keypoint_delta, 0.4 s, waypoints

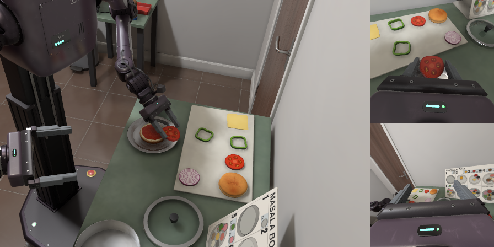R -202 640 544, 95 7 29, 28 19 -94, 110. L 30 975 968, 62 63 -47, -60 0 -80, 66. Base. Camera 1053, 6 70 72, 100 -9 0

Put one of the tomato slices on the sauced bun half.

R500500500 L437513534501503506496502498 B500500500
